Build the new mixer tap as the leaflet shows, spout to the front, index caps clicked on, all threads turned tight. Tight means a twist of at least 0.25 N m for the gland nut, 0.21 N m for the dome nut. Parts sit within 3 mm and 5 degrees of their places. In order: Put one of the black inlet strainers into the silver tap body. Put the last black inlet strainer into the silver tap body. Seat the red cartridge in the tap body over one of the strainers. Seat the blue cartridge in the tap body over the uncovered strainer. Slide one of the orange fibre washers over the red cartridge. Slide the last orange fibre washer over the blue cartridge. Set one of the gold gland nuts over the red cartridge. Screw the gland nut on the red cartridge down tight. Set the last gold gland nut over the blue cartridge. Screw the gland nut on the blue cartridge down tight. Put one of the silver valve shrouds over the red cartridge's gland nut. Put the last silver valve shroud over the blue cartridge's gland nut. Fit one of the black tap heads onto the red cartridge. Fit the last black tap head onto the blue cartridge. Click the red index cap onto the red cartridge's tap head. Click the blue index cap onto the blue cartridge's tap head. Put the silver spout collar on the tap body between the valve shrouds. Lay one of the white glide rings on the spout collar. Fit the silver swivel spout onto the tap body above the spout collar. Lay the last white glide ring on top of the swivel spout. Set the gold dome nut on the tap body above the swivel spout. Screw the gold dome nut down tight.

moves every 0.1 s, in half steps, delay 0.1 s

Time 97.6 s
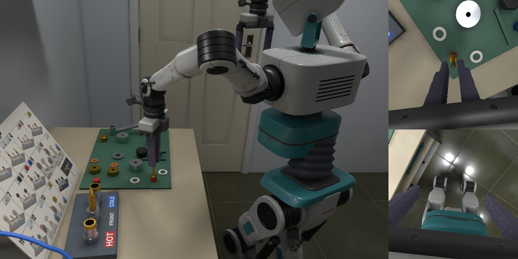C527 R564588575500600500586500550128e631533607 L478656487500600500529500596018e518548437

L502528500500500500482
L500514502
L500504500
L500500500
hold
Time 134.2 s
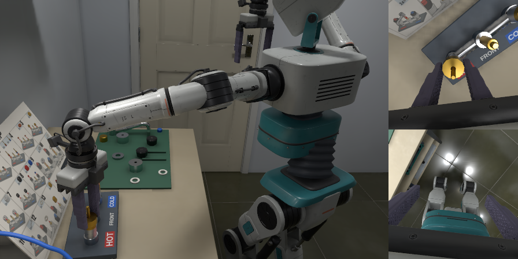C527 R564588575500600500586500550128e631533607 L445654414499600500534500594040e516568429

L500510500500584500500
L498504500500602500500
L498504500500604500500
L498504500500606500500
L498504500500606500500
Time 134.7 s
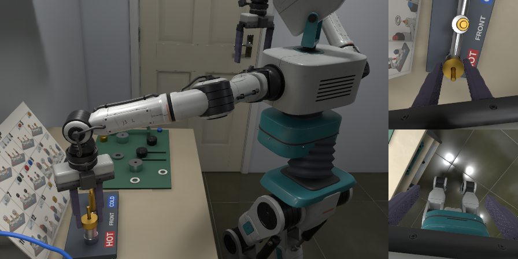C527 R564588575500600500586500550128e631533607 L445655414500600500592500539040e517572427

L498504500500606500500
L498504500500606500500e500504500
L498504500500606500500
L498504500500606500500
L496504501500604500500
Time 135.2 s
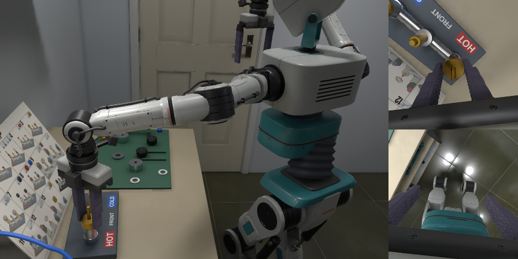C527 R564588575500600500586500550128e631533607 L445655414500600500576500435040e518575426

L496504501500598500510
L496504501500562500500
L496504501500522500500
hold
hold
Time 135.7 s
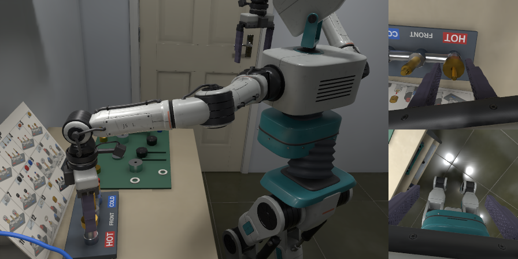C527 R564588575500600500586500550128e631533607 L445656414500600500539500408050e518577426

hold
hold
hold
hold
L500500500500454500500
L500500500500406500500
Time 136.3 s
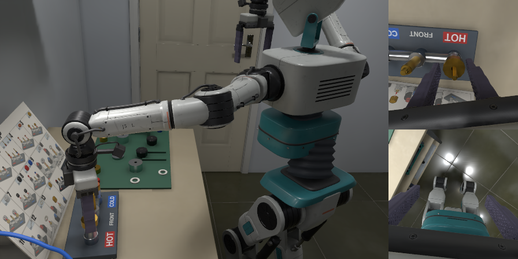C527 R564588575500600500586500550128e631533607 L445655414500600500543500410050e518577426

L500500500500390500500
L500500500500390500500
L500500500500390500500
L500500500500390500500e495482505
L500500500500390500500
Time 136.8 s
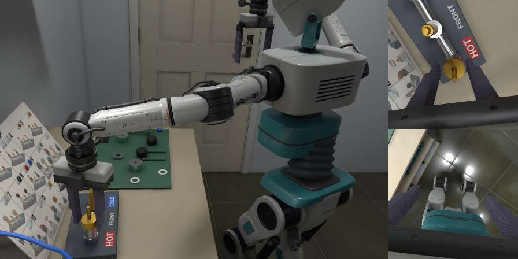C527 R564588575500600500586500550128e631533607 L445655414500600500600500492050e518575427

L500500500500390500500
L502500500500390500500
L502500500500390498500
L500500500500390500500
L498500500500390500500
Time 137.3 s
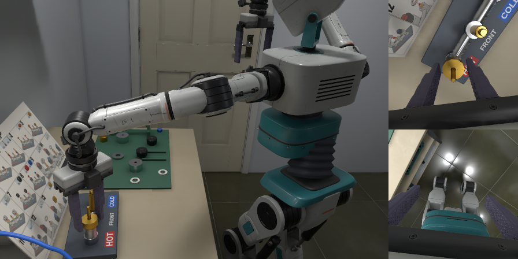C527 R564588575500600500586500550128e631533607 L445655414500600500556500583050e517571428

L500500500500390500500e492480510
L500500500500390500500
L500500502500390500500
L500500500500390500500
L502500500500390500500
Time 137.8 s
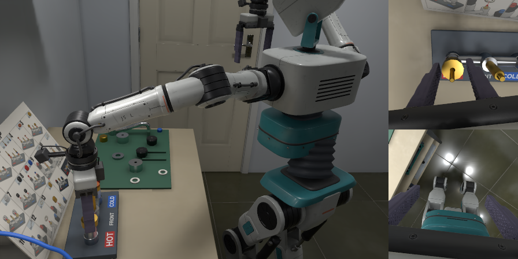C527 R564588575500600500586500550128e631533607 L445655414500600500456500590050e515566430

L500500500500390500500
L500500500500390500500e489480514
L500500500500390500500
L500500500500390500500
L500500500500390500500
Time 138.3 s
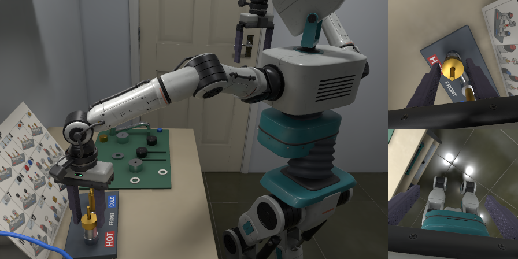C527 R564588575500600500586500550128e631533607 L445655414500600500400500505050e512561434

L500500500500390500500
L500500500500390500500
L500500500498390500500
L500500500498398500460e494490509
L500500500500436500460
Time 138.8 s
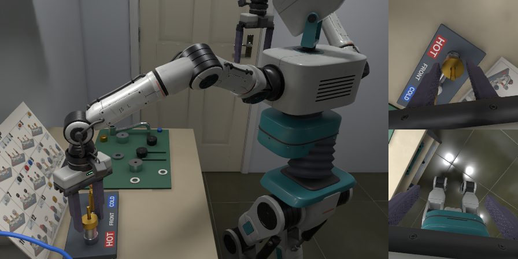C527 R564588575500600500586500550128e631533607 L445655414500600499446500416050e509557438

L500500500500478500460
hold
L500500500500500500490
L500500500500500500490
L500500500500500500490
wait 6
L500500500500548500500
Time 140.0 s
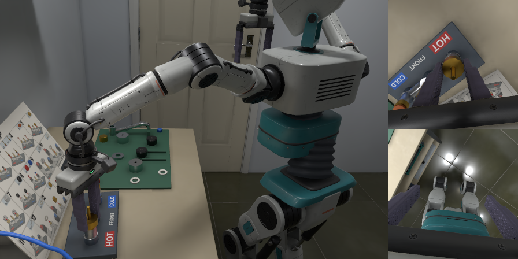C527 R564588575500600500586500550128e631533607 L445655414500600500462500407039e509557438

L500502500500594500500
L500502500502608500500
L500500500502610500500
L500500500502610500500
L500500500502610500500
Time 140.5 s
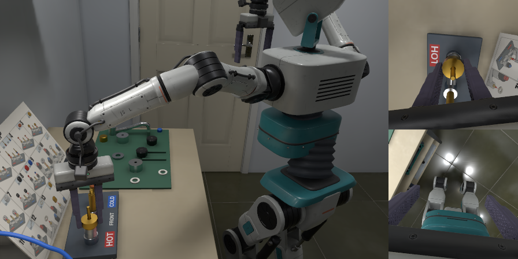C527 R564588575500600500586500550128e631533607 L445655414500600499405500470039e512560434

L498500500502610500500
L498500498502610500500e504518491
L498500498502610500500
L498500498500610500500
L496500501500610500500
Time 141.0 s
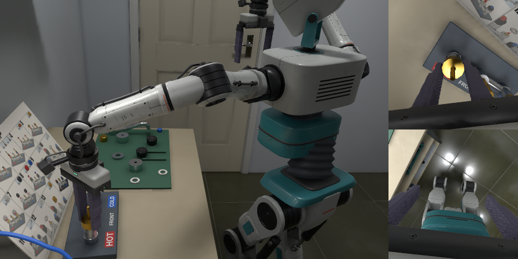C527 R564588575500600500586500550128e631533607 L445656414500600500427500568039e515565431

L496500501500610500500
L496500501500610500500
L496500501500612500500
L496500501500612500500
L496500501500610500500e500510498
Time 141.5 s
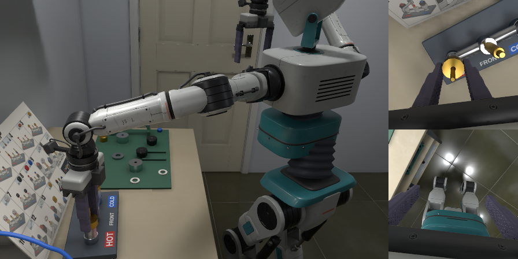C527 R564588575500600500586500550128e631533607 L445656414500600500534500594039e517571428

L496500503502610500500
L496500503502610500500
L496500503502610500500
L496500503502610500500
L496500503502610500500
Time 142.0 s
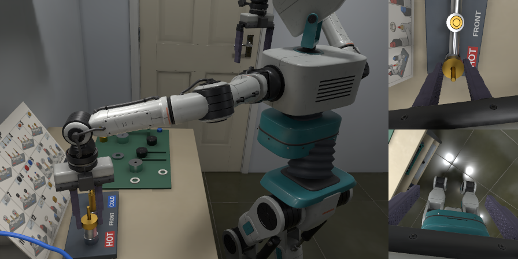C527 R564588575500600500586500550128e631533607 L445656414500600499596500527039e518574427

L496500503502610500500
L496500503502612500500
L498500502502612500500
L498500502502610498500e494506501
L498500502502602498511
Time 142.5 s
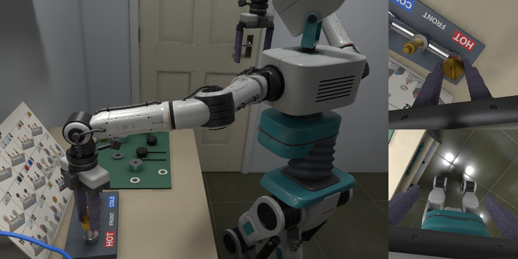C527 R564588575500600500586500550128e631533607 L445656414500600500571500429039e519577426

L498500502500564500500
L498500502500522500500
hold
hold
hold
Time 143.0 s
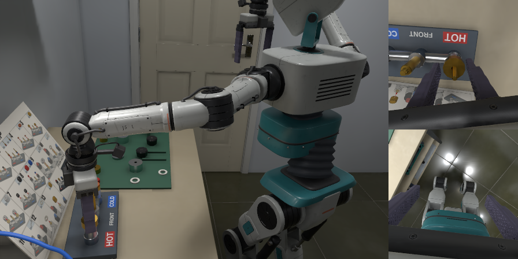C527 R564588575500600500586500550128e631533607 L445656414500600500538500408050e518578426

hold
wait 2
L500500500500450500500
L500500500500402500500
L500500500500386500500
L500500500500384500500
